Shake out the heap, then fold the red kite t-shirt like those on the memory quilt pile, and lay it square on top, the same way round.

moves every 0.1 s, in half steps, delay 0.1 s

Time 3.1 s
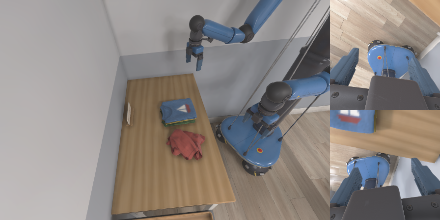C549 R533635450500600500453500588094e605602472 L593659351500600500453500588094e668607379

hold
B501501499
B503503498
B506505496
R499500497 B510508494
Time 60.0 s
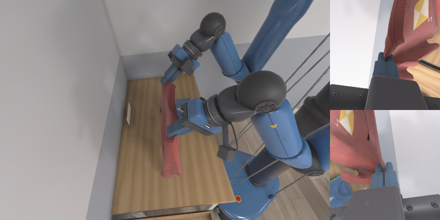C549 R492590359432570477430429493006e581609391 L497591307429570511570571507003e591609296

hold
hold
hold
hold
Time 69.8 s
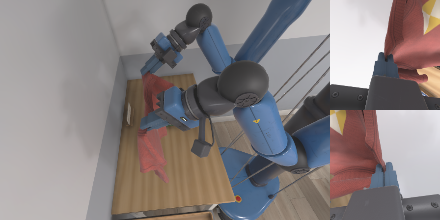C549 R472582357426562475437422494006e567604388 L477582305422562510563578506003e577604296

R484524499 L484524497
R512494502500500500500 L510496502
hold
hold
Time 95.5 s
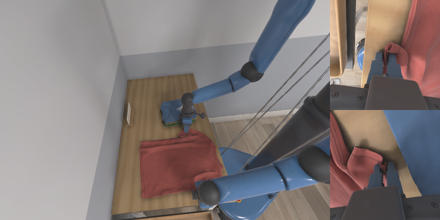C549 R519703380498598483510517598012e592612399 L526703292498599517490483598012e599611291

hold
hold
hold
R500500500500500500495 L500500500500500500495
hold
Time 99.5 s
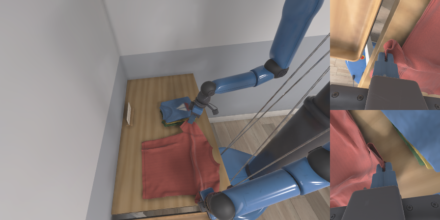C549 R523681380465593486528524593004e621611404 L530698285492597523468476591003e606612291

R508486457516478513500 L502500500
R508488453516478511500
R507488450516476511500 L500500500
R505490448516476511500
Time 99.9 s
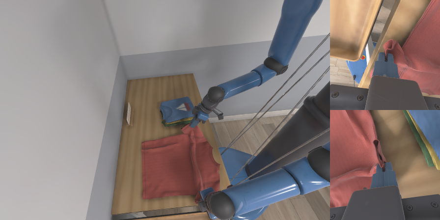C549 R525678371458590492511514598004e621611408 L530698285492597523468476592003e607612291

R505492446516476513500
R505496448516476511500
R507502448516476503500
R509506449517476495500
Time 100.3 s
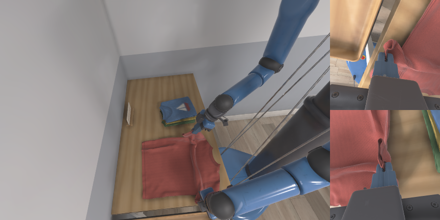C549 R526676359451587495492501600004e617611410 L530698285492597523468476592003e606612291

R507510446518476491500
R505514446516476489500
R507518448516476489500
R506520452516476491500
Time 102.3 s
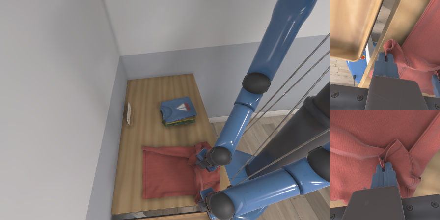C549 R530699328478594526438466571004e584605371 L530698285492597523468476592003e606612291

hold
hold
R501500506500498500500
R502502513
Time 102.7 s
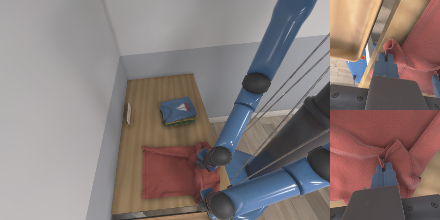C549 R530699328478594526438466571004e584605371 L530698285492597523468476592003e606612291

R502504513
R501502508502500500510
R501500504
hold
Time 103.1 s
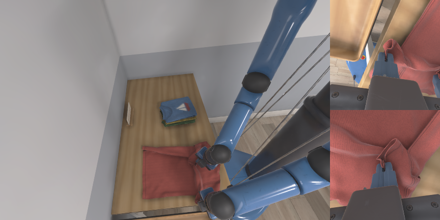C549 R530699330477594526438466570004e584606372 L530698285492597523468476592003e606612291

hold
R500500500500500500497
hold
hold
R500500500500500500509
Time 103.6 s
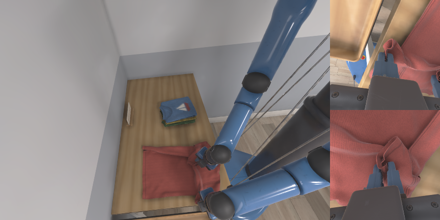C549 R530699330477594526438465570014e584606372 L530698285492597523468476592003e606612291

hold
hold
R500498500500500500514
hold
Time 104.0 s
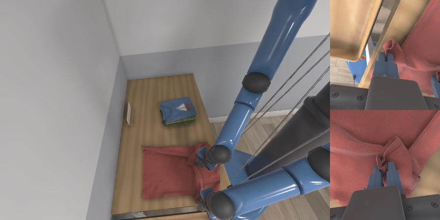C549 R530699330477594526438465570013e584606372 L530698285492597523468476592003e606612291

hold
hold
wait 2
R500494500
R502476498
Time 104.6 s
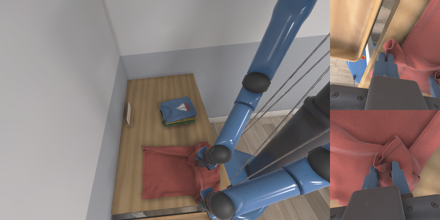C549 R530699330477594526438465570026e584606372 L530698285492597523468476592003e606612291

R505456497
R505444497
R504444499498500500503
R502456500494508497500
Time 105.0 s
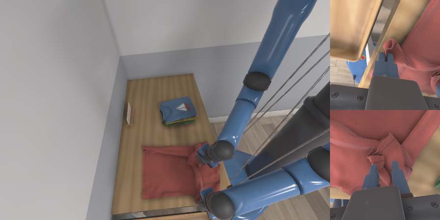C549 R531689330477594526438466570026e587608376 L530698285492597523468476592003e606612291

R499472506492516497504
R494480511490520496500
R493482519491522494507
R489484527491520494500
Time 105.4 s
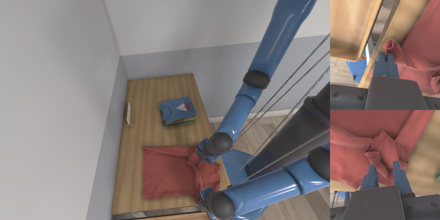C549 R531683331483596522446472579033e589609380 L530698285492597523468476592003e606612291

R486484534489520496500
R485486542489520496500
R482486548490520496505
R475488552490520496500
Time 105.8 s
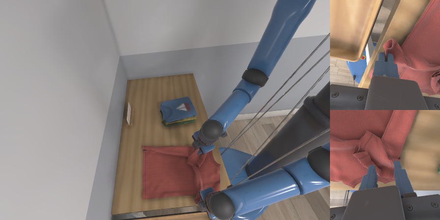C549 R527680340489598516458481589038e590610385 L530698285492597523468476592003e606612291

R472490558491520494500
R470490566491520494500
R469492572490520496504
R464494577490520496500
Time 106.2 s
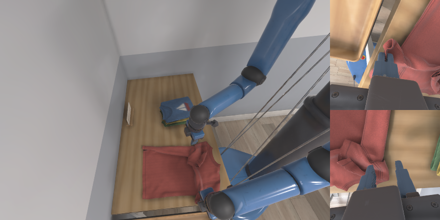C549 R521677353495599509471490595042e590611391 L530698285492597523468476592003e606612291

R459494582490520496503
R458496588490520496500
R459498584490520496500
R475500552494512497500
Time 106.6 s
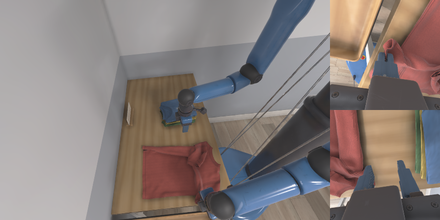C549 R512677371499600502486498599045e589611395 L530698285492597523468476592003e606612291

R491500519
hold
R502498498
hold
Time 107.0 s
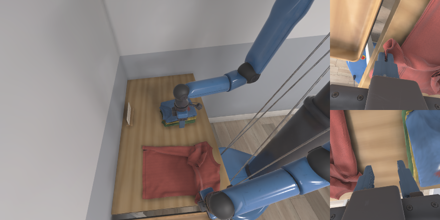C549 R510677376500600500490500599045e587611396 L530698285492597523468476592003e606612291

L500496502
L501476506495500505500
L500456510488502510500
L501450516486504512500
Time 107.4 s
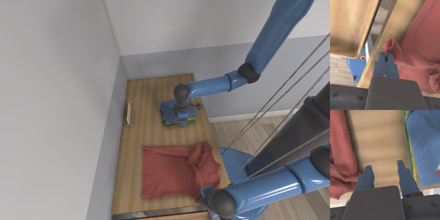C549 R510677376500600500490500599045e587611396 L530695286490597520469478592003e608613291

L500452522488504512500
L499458526488506512500
L497464528488506512500
L496468534488508510500
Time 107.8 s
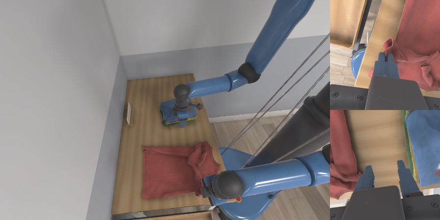C549 R510676376500600500490500599045e587611396 L530685291481598510474485595003e618613293

L497472540486510510500
L498476548486512510500
L497478554486514510500
L494482556486514510500
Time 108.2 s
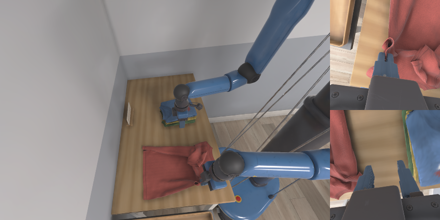C549 R510677376500600500490500599045e587611396 L529679300474597502483493598003e623613293

L496488556486512508500
L496496556486512502500
L494504556483512493500
L494512556484512487500
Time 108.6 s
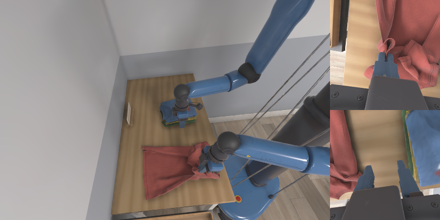C549 R510676376500600500490500599045e587611396 L528677313471595493492505600003e622613292

L496516556484514485500
L495520552482514487500
L496522544482512487500
L498524536484508487500
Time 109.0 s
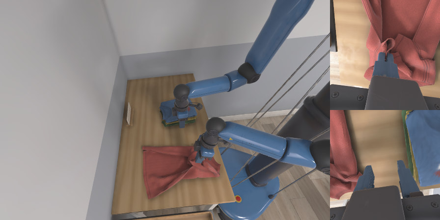C549 R510677376500600500490500599045e587611396 L527681324479596483503518598003e610613296

L499528530486504487500
L499536526488504486500
L498542524488504486500
L497546518486504487500
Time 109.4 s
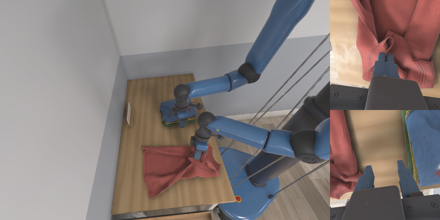C549 R510676376500600500490500599045e587611396 L526688331489596473510528595003e599611304

L500546514488504488500
L501528508493502493500
hold
hold
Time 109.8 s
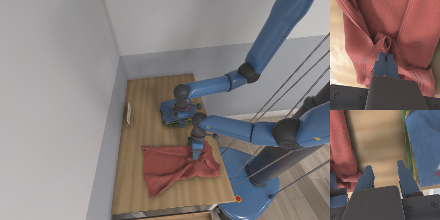C549 R510677376500600500490500599045e587611396 L526696333495594466513535593003e589607312

hold
hold
L500500500
hold
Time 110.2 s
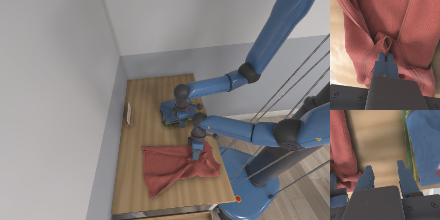C549 R510676376500600500490500599045e587611396 L526696333494594466513534593003e589607312

L499502504
L500504510
L502504514
L502504513500500498500
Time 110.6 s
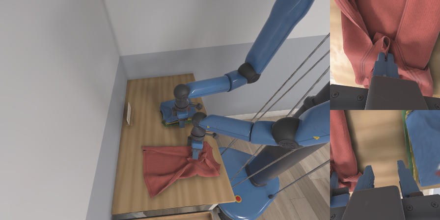C549 R510677376500600500490500599045e587611396 L526697335494594466513534593003e588606313

L501502508500500498510
L499500506500500500509
hold
hold
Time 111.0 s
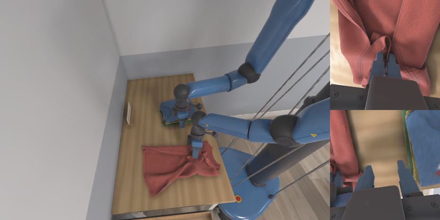C549 R510677376500600500490500599045e587611396 L526697336495594466514534593013e586605315

L500498500500500500511
hold
hold
hold
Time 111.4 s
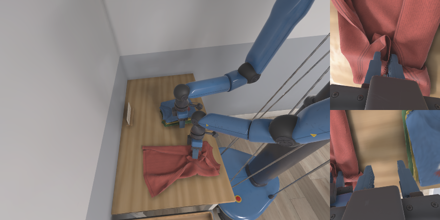C549 R510677376500600500490500599045e587611396 L526697336495594466514534593024e586605315

hold
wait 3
L502486502
L503464505
L503448507
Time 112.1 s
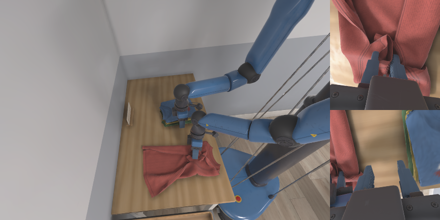C549 R510677376500600500490500599045e587611396 L526696337495594466514534593024e587606314

L503442509
L501448506502498498503
L500464500506496499500
L497476491510494500505
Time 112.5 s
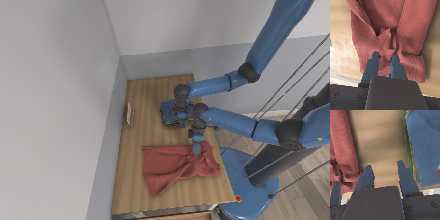C549 R510676376500600500490500599045e587611396 L527684338495594467513533593024e591607312

L496480485512492500500
L496482479512492500503
L495484473510492500500
L492486466510492500500
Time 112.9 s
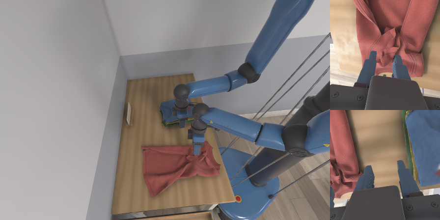C549 R510677376500600500490500599045e587611396 L526680335497597475508525596032e594609307

L491486460510492500500
L488488451510492500505
L487490447510492500500
L486490441512492500503
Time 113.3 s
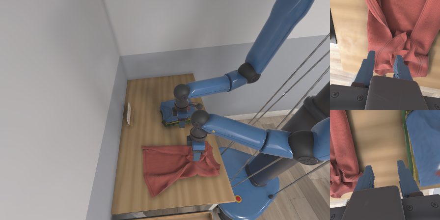C549 R510677376500600500490500599045e587611396 L524677326498599483502517599037e597610302

L485490434512492500500
L482492428510492500500
L481494422510492500500
L480496415510492500505
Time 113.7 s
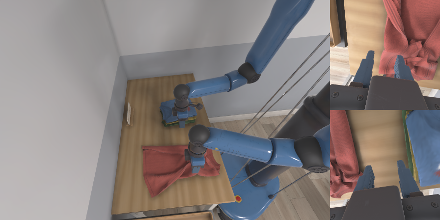C549 R510677376500600500490500599045e587611396 L520675312499600492496508600040e598611298

L479498411510492500500
L482498430508494499500
L492498466
hold
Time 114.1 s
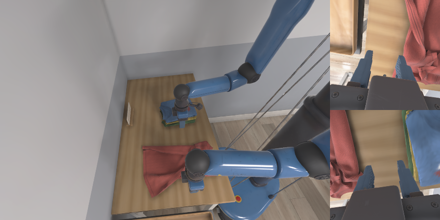C549 R510677376500600500490500599045e587611396 L516674294500600500490500600045e596611293

hold
hold
hold
R473502479499500508504 L475508506499496508504
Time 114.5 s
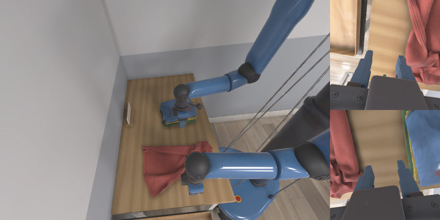C549 R510677376500600500490500599045e587611396 L516674294500600500490500600045e596611293

R447504456497500516507 L449514511498490514508
R436504448499500518500 L439516512497488516500
R435504452499502518511 L437516511497488518511
R437504453497502518500 L439516514495488517500
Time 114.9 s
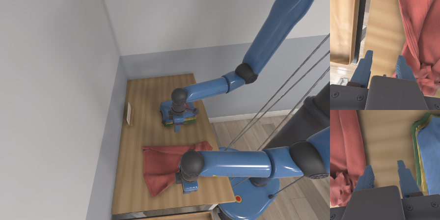C549 R501677369491600499490500599045e582610393 L507677295492600498485500599045e591609294

R438504451497500520504 L443514514495490517504
R438502451499500520500 L443512514497490518500
R443502454499500518500 L445512513497490518500
R466500472498500512500 L466508506498494512500
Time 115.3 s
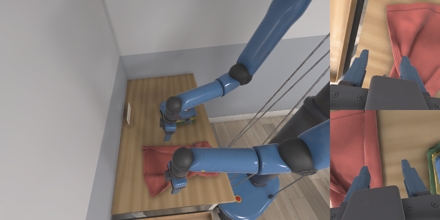C549 R487678358477597498490500600060e573607388 L494680298480598494476501597060e584607296

R489500492 L489502502
hold
hold
hold
